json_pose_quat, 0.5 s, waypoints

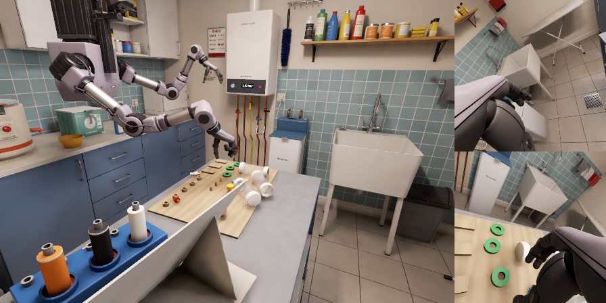R 685 -225 127, -1 0 -100, 87 49 0, 51, tips 15 14 124, 23 79 125, 5 80 125, -11 40 66, -27 38 60. L 592 425 424, 0 0 -100, -100 0 0, 96, tips 15 12 123, 26 -105 124, 5 -106 125, -16 -106 122, -40 -102 103. Base. Camera 702 -1232 496, 0 94 -33, 100 1 1
{"right": {"position": [0.685, -0.225, 0.127], "rotation": [0.003, -0.506, -0.863, 0.001], "gripper": 0.051, "thumb": [0.015, 0.014, 0.124], "index": [0.023, 0.079, 0.125], "middle": [0.005, 0.080, 0.125], "ring": [-0.011, 0.040, 0.066], "little": [-0.027, 0.038, 0.060]}, "left": {"position": [0.592, 0.425, 0.424], "rotation": [0.000, -0.707, 0.707, 0.000], "gripper": 0.096, "thumb": [0.015, 0.012, 0.123], "index": [0.026, -0.105, 0.124], "middle": [0.005, -0.106, 0.125], "ring": [-0.016, -0.106, 0.122], "little": [-0.040, -0.102, 0.103]}, "base": [0.000, 0.000, 0.000]}

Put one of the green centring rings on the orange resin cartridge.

{"right": {"position": [0.700, -0.191, 0.056], "rotation": [0.001, -0.469, -0.883, 0.001], "middle": [0.005, 0.079, 0.125], "ring": [-0.012, 0.041, 0.065], "little": [-0.027, 0.038, 0.059]}}
